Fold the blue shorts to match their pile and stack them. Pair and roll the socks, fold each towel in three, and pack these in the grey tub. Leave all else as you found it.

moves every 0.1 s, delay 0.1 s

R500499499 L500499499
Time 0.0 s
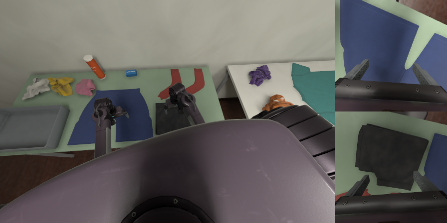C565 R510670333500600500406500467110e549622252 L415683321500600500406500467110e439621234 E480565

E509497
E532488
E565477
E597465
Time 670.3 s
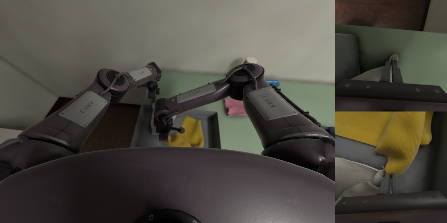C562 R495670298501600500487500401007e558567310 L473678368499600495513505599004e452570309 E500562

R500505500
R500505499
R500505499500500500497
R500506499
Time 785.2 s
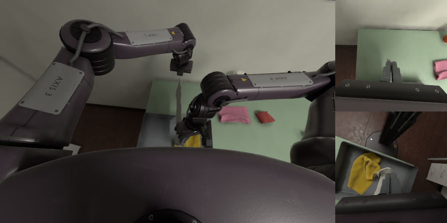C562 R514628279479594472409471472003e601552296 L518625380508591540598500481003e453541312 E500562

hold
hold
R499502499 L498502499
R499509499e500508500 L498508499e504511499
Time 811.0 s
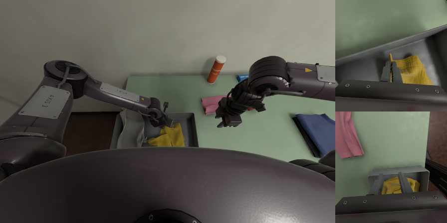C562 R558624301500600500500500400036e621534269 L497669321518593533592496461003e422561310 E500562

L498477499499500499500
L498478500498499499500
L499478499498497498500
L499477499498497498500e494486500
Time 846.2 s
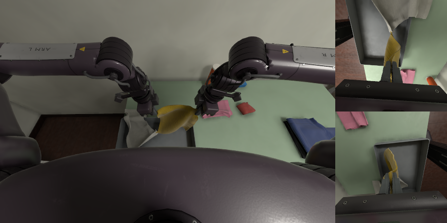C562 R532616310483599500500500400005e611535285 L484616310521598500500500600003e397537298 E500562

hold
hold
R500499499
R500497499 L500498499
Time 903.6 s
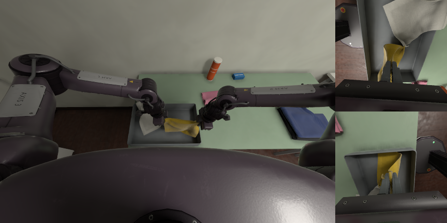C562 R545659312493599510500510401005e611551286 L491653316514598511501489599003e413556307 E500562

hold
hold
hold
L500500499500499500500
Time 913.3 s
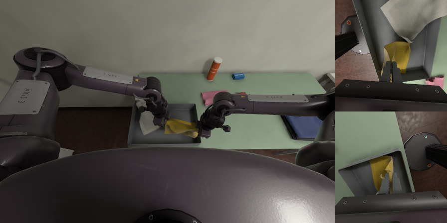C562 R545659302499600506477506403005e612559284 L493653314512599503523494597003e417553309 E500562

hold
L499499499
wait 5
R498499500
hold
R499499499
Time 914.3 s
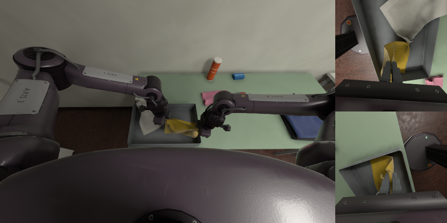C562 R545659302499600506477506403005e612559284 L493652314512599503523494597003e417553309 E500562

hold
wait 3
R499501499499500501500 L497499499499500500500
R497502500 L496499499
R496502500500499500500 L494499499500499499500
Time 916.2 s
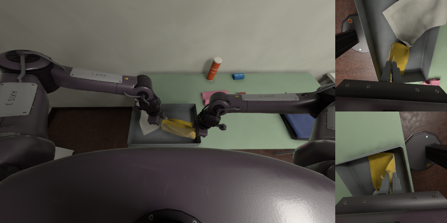C562 R541662303497600506482505402005e609561287 L487652314514599502518495598003e410552306 E500562

hold
hold
hold
hold
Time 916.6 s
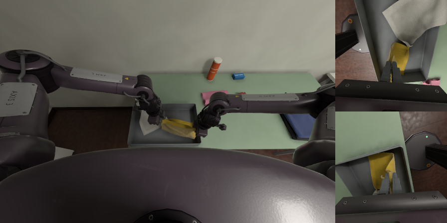C562 R541662303497600506482505402005e609561287 L487652314514599502518495598003e410552306 E500562

hold
hold
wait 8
R500502499 L499503499
R500505500500501499500 L500508500501501501500
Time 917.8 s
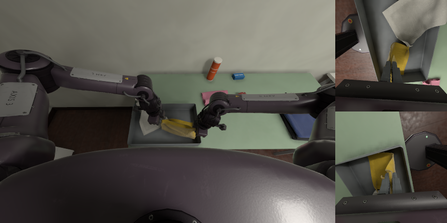C562 R541663303497600506482505402005e609561287 L487652315514599502518495598003e410553306 E500562

R500508502 L500512502
R500509503500502500500 L500514504501502502500e510504504
R500510504 L501513505e511504504
R500509505499501500500 L502511506500501501500e509505503
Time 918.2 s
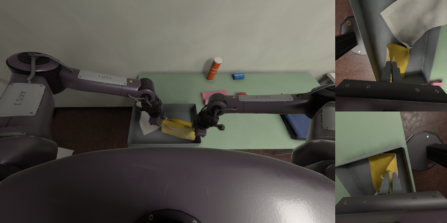C562 R542667305498600506480505402005e608563288 L487658316512599503520495598003e414555307 E500562

R501508507 L501510507e507505502
R500507510 L501509509499500500500
R501508511499500500500 L501509511
R502507512498500500500 L502508512498500500500
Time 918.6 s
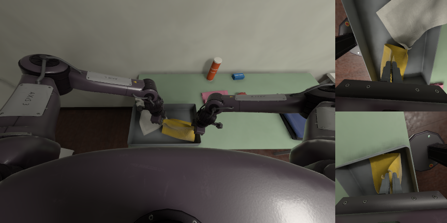C562 R542671309498600504480504402005e606564289 L488663321511599502521496598003e417557308 E500562

R503507513498500501500 L502507513
R503507512 L502507512499500501500
R502507511498501500500 L503508511499500501500
R502507512 L502508511498500501500
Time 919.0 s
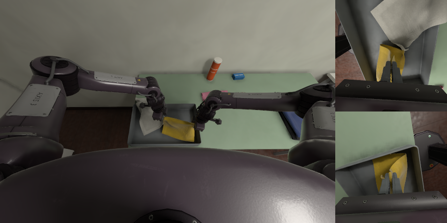C562 R543674315497600501479501402005e604565290 L490667327510599499521499598003e421560309 E500562

R502507512498500500500 L502507512
R502507512498500500500 L501507512498500501500
R502507512498500499500 L502508512498500501500
R502508512498500499500 L502508512498500501500
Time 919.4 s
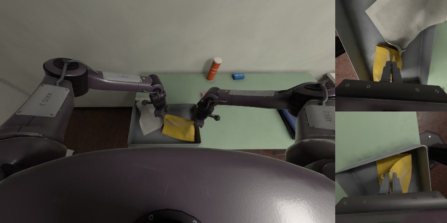C562 R545678321498600498480498402005e601567293 L491671332509600496521502598003e426562310 E500562

R503508512498500500500 L502507512499500501500
R502507511498500500500 L502507512499500501500
R502507511498501499500 L502508511498500501500
R502508511498500499500 L502508511499500501500
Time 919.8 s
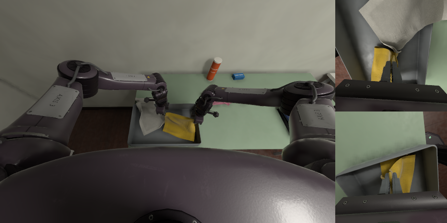C562 R546682326498600495479495402005e597569295 L492674338507600493520505598003e433564310 E500562

R502509510498500500500 L501509511499500501500
R501509510 L501509510499500501500
R501509509 L501510508
R501509508500500499500e487503507 L501510508
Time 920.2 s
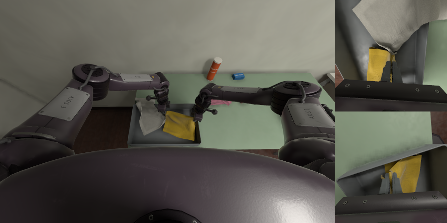C562 R547686331498600493479493402005e593571297 L493679343506600492520507598003e440567310 E500562

R501510507502500499500 L501511507502500500500
R501510507504500499500 L501512506504500499500
R501509503504500499500 L499510504505500499500
R500506502504500499500 L499507502504500499500
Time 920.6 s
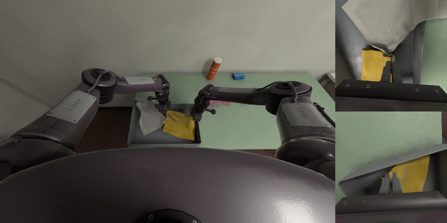C562 R548691334500600497479497402005e590573298 L494684346506600497521502598003e442571309 E500562

hold
R499500499 L499500499501500500500
hold
hold
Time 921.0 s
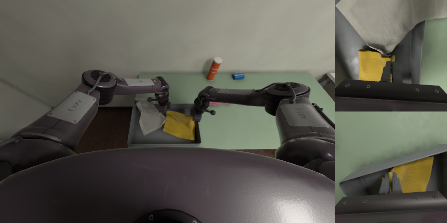C562 R548692335500600499480499402005e590573298 L494685347507600499520500598003e442571309 E500562

hold
hold
L498499498
hold
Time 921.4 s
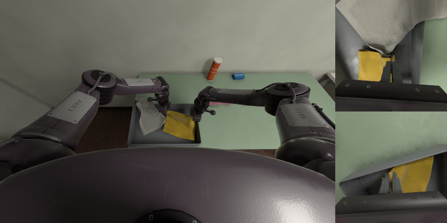C562 R548692335500600499480499402005e590573298 L494685346507600499520500598003e442571309 E500562

hold
hold
hold
hold
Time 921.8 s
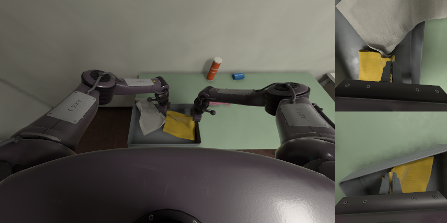C562 R548692335500600499480499402005e590573298 L494685346507600499520500598003e442571309 E500562

R499499496502500499500 L499500495502500500500
R500498493504501498500 L499502492504501500500e496498501
R501498489505501497500 L499503490506501500500
R501498488505500497500 L499504488507500500500
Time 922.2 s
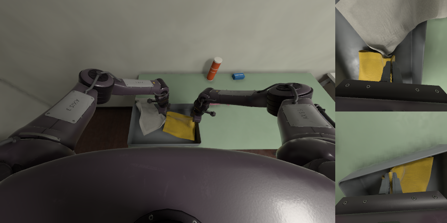C562 R548691332503600504479504402005e593573296 L494686344507600504521495598003e439570309 E500562

R500498487505500498500 L500505486507500500500
R500499487505501498500 L500506486507500500500
R500501487 L499507488506500499500
R499502488502500499500 L499508488505500499500
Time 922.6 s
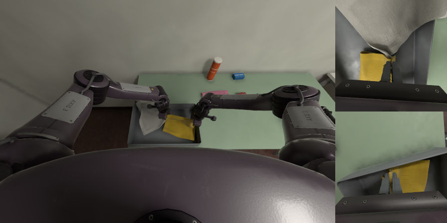C562 R548691327506599510479511403005e595573295 L494689339507599514521485597003e435572309 E500562

R499504489502500499500 L498508488505500499500
R499506488502500500500 L499508487505500499500
R499508488502500500500 L499508487504500499500
R499509487e497504500 L499508488503500499500
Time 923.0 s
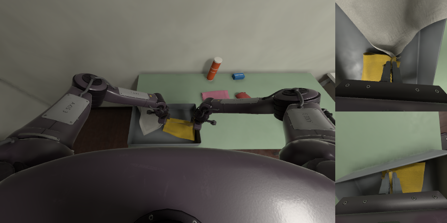C562 R548694322506599512479513403005e597575293 L494693334508598520521479595003e433574307 E500562

R499509488 L499509489503500499500
R498509489501500500500 L499509488
R499509488 L499509488
R499508488 L499509489
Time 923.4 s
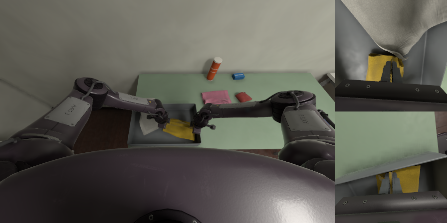C562 R548699317506599513479514403005e596577292 L493697329509597523521476595003e432577306 E500562

R500508488499500500500 L499510488e497513493
R499508488 L498510488e496513493
R499508488498500500500 L498510488
R499508489498500500500 L498510489
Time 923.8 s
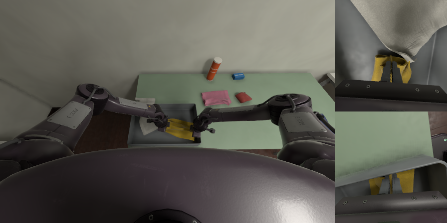C562 R548703313506599511479512403005e595579291 L493702324509597522521476595003e431582304 E500562

R499507491498500501500 L499508492
R499505493 L499505494
R500502497499500500500
L500501498
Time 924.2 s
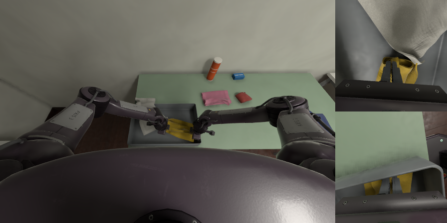C562 R548705310505600508479509403005e595581291 L493704322509597522521476595003e431584303 E500562

hold
hold
L499499500501500500500
R499499499
R499498501 L499497502500500500500
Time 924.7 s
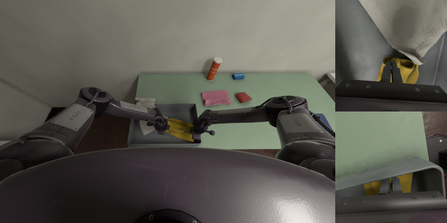C562 R548705310505600508479509403005e595581291 L493705322509597523521476595003e432584303 E500562

R499495505 L499494505499500500500
R499492510 L499491509498500500500
R499490513 L499489512498500501500
R499488513 L499487513498500501500
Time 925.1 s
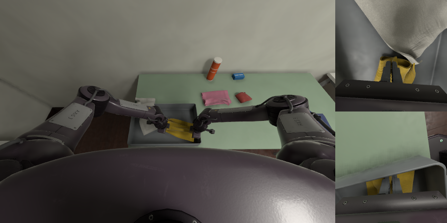C562 R548703313505600508479509403005e595579292 L493702325508597521521478595003e431582304 E500562

R499487513 L500485512497500501500
R499487512 L499484511496500501500
R499487509 L499484510497500500500
R499486508 L498484508497500501500
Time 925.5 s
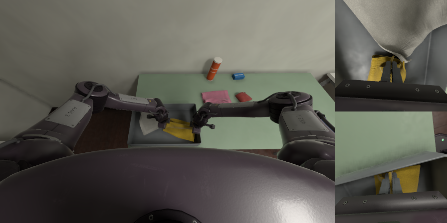C562 R547698319505600508479509403005e595576293 L493695331507598516521483596003e431578306 E500562

R498486507e499491505 L498483506496500501500
R498486506499500500500 L498482505495500501500
R498486505498500500500 L498481504495500501500
R498486504497500501500 L498480504495500501500e505486506
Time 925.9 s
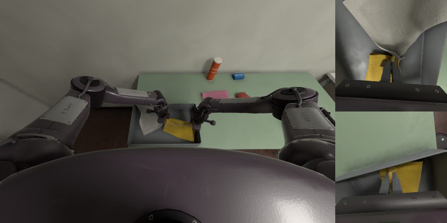C562 R547692322505600507479508402005e595573295 L492688334506599510521489597003e431574308 E500562

R498485504496500501500 L498480503495500501500e504488505
R498485503496500500500 L498480503495500501500e503490504
R497485502497500500500 L497480502495500501500
R497485501498500501500 L498480500
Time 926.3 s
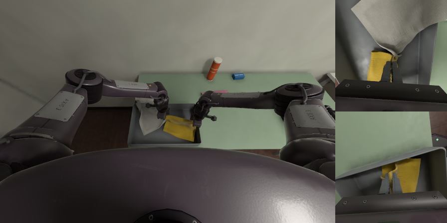C562 R546685324504600502479502402005e595570296 L492679336504600502521497598003e432568309 E500562

R498484499 L497481499
R497484497499500500500 L497482496
R496484494 L497481494
R497483492 L496482491
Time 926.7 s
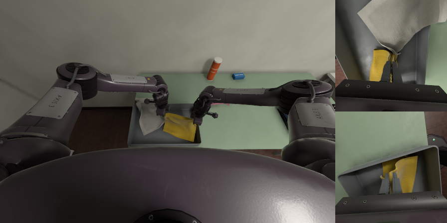C562 R545679324503600500479500402005e597567295 L491671335504600501521498598003e428564310 E500562

R497483490 L496482490
R496484487501500499500 L497483487500500500500
R496484486e504493499 L496483486501500500500
R496484485501501500500e504491499 L496484485
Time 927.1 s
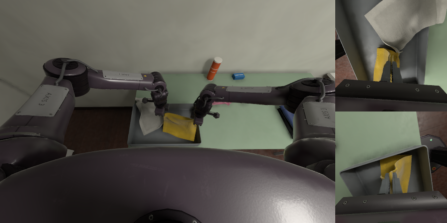C562 R544672319504600501479502402005e600564294 L490664331504600501521498598003e423560310 E500562

R496485484501500500500 L496485484501500500500
R497486484501500500500 L497486484
R497487485501500500500 L497487485501500500500
R497489486502500499500 L497490487501500500500
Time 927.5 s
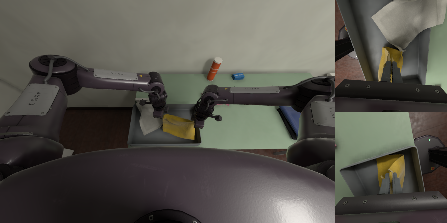C562 R543666313504600503479503402005e603562293 L488658325504600503521496598003e419557309 E500562

R498493489 L497493490501500499500
R498496493 L498496493501500499500
hold
hold
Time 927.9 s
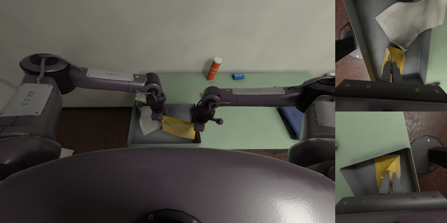C562 R542663310505600504479505402005e603561293 L488655321505600505521494598003e417557309 E500562

L500499499
hold
R499499498501500500500
hold
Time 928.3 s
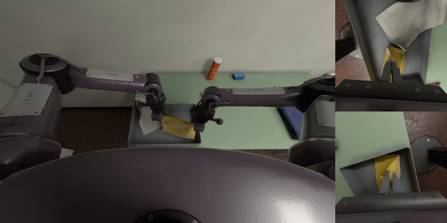C562 R542663310505600504479505402005e603561292 L488655321505600505521494598003e417557308 E500562

hold
hold
hold
hold
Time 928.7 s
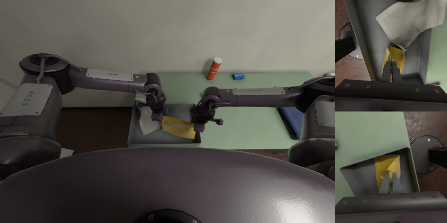C562 R542663310505600505479506402005e603561292 L488655321505600505521494598003e417557308 E500562

hold
R500499499
hold
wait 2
R500500502 L500501502499500500500
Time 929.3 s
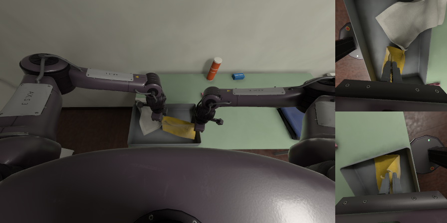C562 R542663310505600505479506402005e603561292 L488655321505600505521494598003e417557308 E500562

R501501506499500500500 L501503505
R502502510498500501500 L502504508498500501500
R503503512498500501500 L502505511498500501500e512499504
R503503512 L502506512498500501500
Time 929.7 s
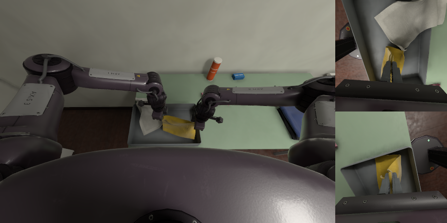C562 R543664313504600503479503402005e603561293 L489657324504600503521497598003e420557309 E500562

R503503512498500500500 L502506512498500501500
R502504511498500501500 L502506510498500500500
R502505511 L502506510498500500500
R502505511499500500500 L501507510498500500500
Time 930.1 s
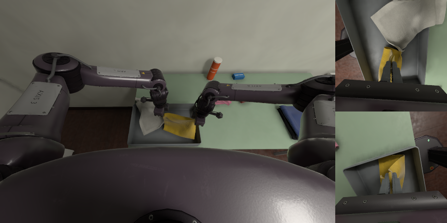C562 R544666319503600500479501402005e602562293 L490659330503600499521500598003e424558310 E500562

R502505511498500500500 L501507510
R502506510 L502507511499500500500
R503507511498500500500 L502507511498500501500
R502508511 L502508510
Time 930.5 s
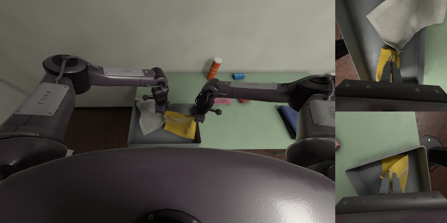C562 R546669324503600498479499402005e600563295 L491663335503600497521503598003e429560311 E500562

R502508511499501501500e490501507 L502508510499500500500
R502508510499501501500e491501506 L502508510499500500500
R502508510499500500500 L501508510499500500500
R502509510499500500500 L501509510499500500500
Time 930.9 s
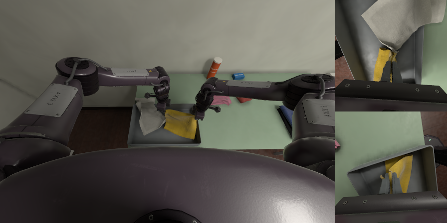C562 R547673329502600496479496402005e596564297 L492667340502600495521505598003e435562311 E500562

R501510510499500500500 L502509510
R501510509498500500500 L502509509499500500500
R501510508 L501509508
R501509508 L500510508
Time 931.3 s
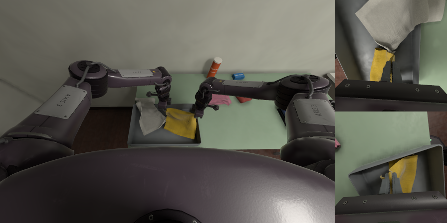C562 R548678334502600493479494402005e592567299 L493672345502600493521506598003e441565311 E500562

R501510508 L500510507
R501510507 L501510507
R500510507501500500500 L501511507
R500511507503500500500 L500512506503500500500
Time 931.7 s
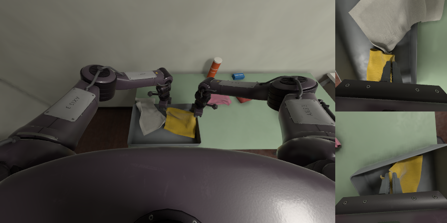C562 R548683338502600494479494402005e589569300 L494677349502600493521506598003e447569309 E500562

R500511505504500499500 L500512505505500500500
R499508503504500499500 L499510503504500499500
R499505502503500499500 L499506501503500499500
R499502500 L498502500
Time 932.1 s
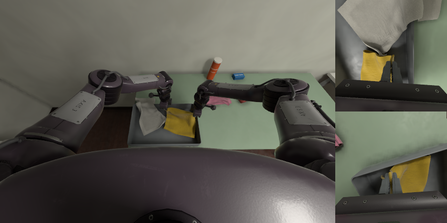C562 R549688340503600499479499402005e588572300 L494682351503600498521501598003e447571309 E500562

R499500500501500500500
hold
hold
hold
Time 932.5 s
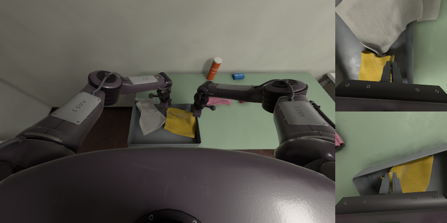C562 R549688341503600500479501402005e588572300 L494682351503600499521500598003e447572309 E500562

hold
hold
hold
hold
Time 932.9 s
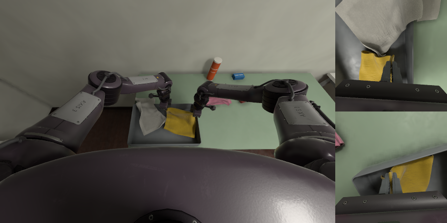C562 R549688341503600500479500402005e588572300 L494682351503600499521500598003e447572309 E500562

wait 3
R499502498501500499500 L499503498501500500500
R499506498502500499500 L499506498502500499500
R499510497502500499500 L499510498502500499500
R499511497503500499500 L498511498503500499500
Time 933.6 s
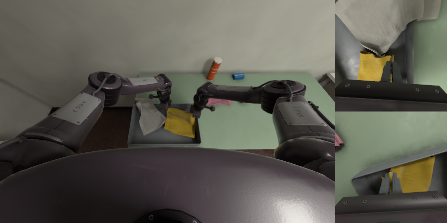C562 R549691340504600502479502402005e587573299 L494685351504600501521498598003e446573308 E500562

R499511496504500499500 L499511498504500499500
R500510495504500499500 L498511497504500499500
R500508494504500499500 L499510496504500499500
R499506493503500500500 L499509496505500498500
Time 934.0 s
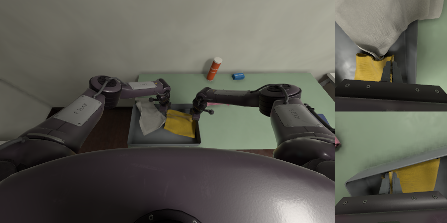C562 R548696339505600507479508403005e588576298 L494690351505600507521492597003e445576307 E500562

R499506492503500499500 L498508494505500498500
R499505491504500499500 L498507491505500499500
R499504489505500499500 L498506489506499499500
R499504488504500499500e502501498 L499506488506500499500e492502499
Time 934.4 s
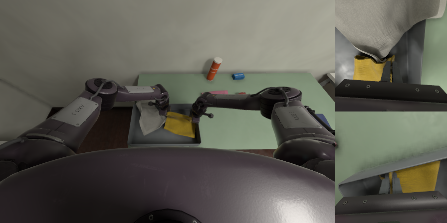C562 R548698335506599512479513403005e590577296 L494694348507599515520484597003e440578306 E500562

R499504487503500499500e501501499 L498506488505500499500e493502499
R498503488503500500500 L499506488505500499500e493504498
R499504487 L498507488504500499500e493505497
R499504488501500500500 L499506489504500499500e496504498
